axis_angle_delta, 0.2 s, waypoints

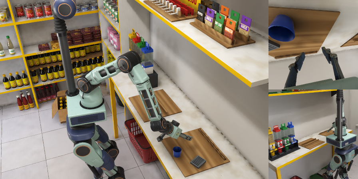R 520 -287 77, 66 32 -68, -43 90 1, 74. Base. Camera -9 -1430 1226, 17 81 -56, 97 -23 -3

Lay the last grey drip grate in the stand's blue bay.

position: -0.2 -10.2 0.0; rotation: 0.14 -0.60 -0.79 2.2
base: 0.0 0.0 0.0
